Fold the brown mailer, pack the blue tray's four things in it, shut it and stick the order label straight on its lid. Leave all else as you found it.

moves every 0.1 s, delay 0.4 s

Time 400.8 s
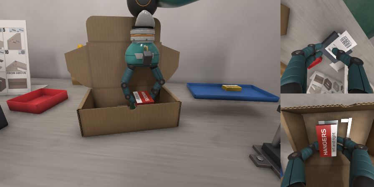C521 R501542341501600500402501482040t500472645i512529646m488529647e571460337 L407515312507600503419507442024t500521645i512480646m488480646e405459235 E458521

hold
Rt500506499i500495499m500495499
Rt500502500i500498500m500498500
Rt500499500i500501500m500501500
Rt500498500i500502500m500502500
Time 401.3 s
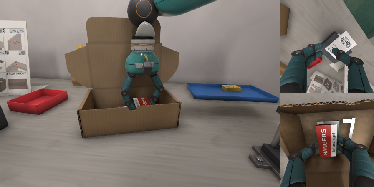C521 R501545341501600500402501482040t500472645i512529646m488529647e571461337 L407516312507600503419507442024t500521645i512480646m488480646e406459235 E458521

Rt500497500i500504500m500504500
Rt500496500i500505500m500505500
Rt500488500i500512500m500514500
Rt500487500i500512500m500517500
Ri500509500m500511500
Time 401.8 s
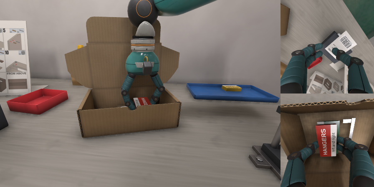C521 R501545341501600500402501482045t500469646i512531646m488531647e571461337 L407516312507600503419507442024t500521645i512480646m488480646e406459235 E458521

Ri500504500m500503500
hold
Rm500498500
R500496500
R500477500
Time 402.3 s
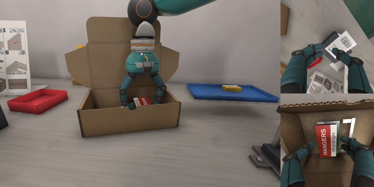C521 R501545341501600500402501482071t500456646i512543647m488546647e571461337 L407516312507600503419507442024t500521645i512480646m488480646e406459235 E458521

R502457501
R514452502500501499500
R527458502500502498500
R537464504500502497500
R543468505500502497500
R546473505500503498500
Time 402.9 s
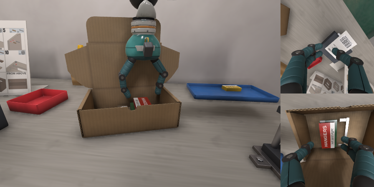C521 R502533342501600500402501482072t500455646i512544647m488544647e573457336 L407516312507600503419507442024t500521645i512480646m488480646e406459235 E458521

R547478506500504498500
R549487509500504498500
R551497511500504499500
R551509513500503501500
R549517515500503502500e526498472
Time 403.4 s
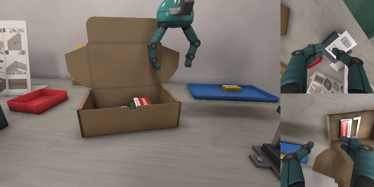C521 R524515344504600500401504487072t500455646i512544647m488544647e591449326 L407516312507600503419507442024t500521645i512480646m488480646e406459235 E458521

R546521517500503502500
R544521520500503502500
R545519525500503501500
R543517528500503501500
R542514531
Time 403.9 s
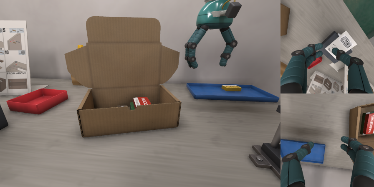C521 R553518352503600499400503494072t500455646i512544647m488544647e610445309 L407515312507600503419507442024t500521645i512480646m488480646e405459235 E458521

R541511533500502500500
R540509535500502499500
R539509535501502499500
R540509535501502500500
R540509535500502500500
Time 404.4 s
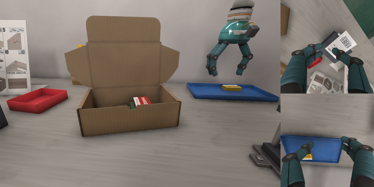C521 R577527368500600498400500499072t500455646i512544647m488544647e612444307 L407515312507600503419507442024t500521645i512480646m488480646e405459235 E458521

R540509536500502499500
R537508533500502499500
R523505520
R508501508
hold
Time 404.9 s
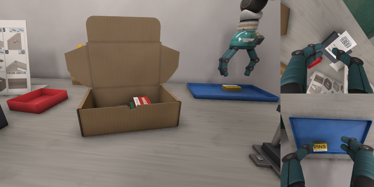C521 R596531385500600498400500502072t500455646i512544647m488544647e607448314 L407515312507600503419507442024t500521645i512480646m488480646e405459235 E458521

hold
R500511506
R500522512
R500527514500499499500e480517517
R500525512
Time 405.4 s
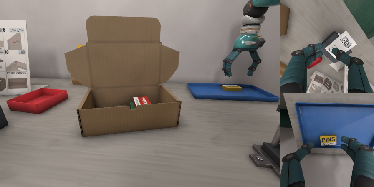C521 R604533392501600498400501503072t500455646i512544647m488544647e600453322 L407515312507600503419507442024t500521645i512480646m488480646e405459235 E458521

R500519508501499500500
R501518502
R500514501
R500514500
R500509500
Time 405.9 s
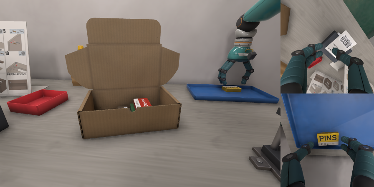C521 R604545398502600498400502503072t500455646i512544647m488544647e593461328 L407516312507600503419507442024t500521645i512480646m488480646e406459235 E458521

hold
hold
hold
Rt500504500i500496500m500495500
Rt500505500i500495500
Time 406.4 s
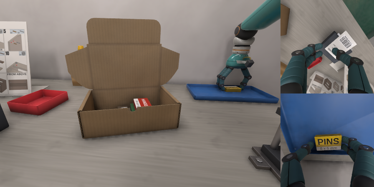C521 R604551398501600499400501502072t500455646i512544646m488544646e591466330 L407516312507600503419507442024t500521645i512480646m488480646e406460235 E458521

Ri500495500m500495500
Rt500505500i500495500m500495500
Rt500505500i500495500m500495500
Rt500505500i500495500m500495500
Rt500499500i500500501m500500501
Rt500503499i500497500m500497500
